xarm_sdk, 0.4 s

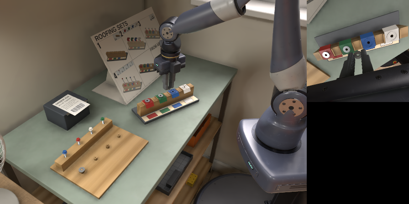R 418 -208 110, 0 1 -100, -88 -48 -1, 17. Base. Camera 554 616 672, -8 -79 -61, -100 9 1
arm.set_servo_cartesian([418.5, -207.7, 110.5, -179.6, 0.3, -61.4])
arm.set_gripper_position(131)
base.move(0.0, 0.0, 0.0)

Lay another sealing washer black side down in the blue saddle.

arm.set_servo_cartesian([394.8, -230.8, 103.5, -180.0, 0.2, -61.4])
arm.set_gripper_position(103)
